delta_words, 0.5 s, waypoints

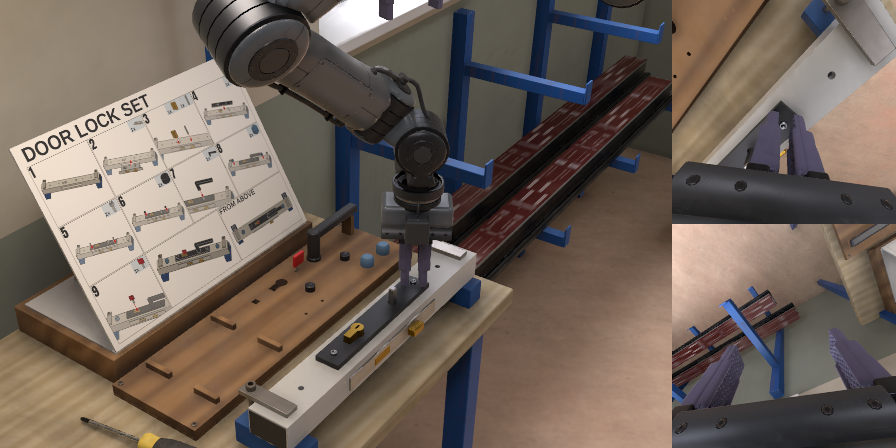R 124 493 1521, 0 100 0, -83 0 -55, 94. L 107 741 1084, 0 100 0, 100 0 -5, 14. Base. Camera 1719, 0 52 86, 100 0 0

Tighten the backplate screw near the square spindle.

R right 0 L away 1 ccw 60 B500500500
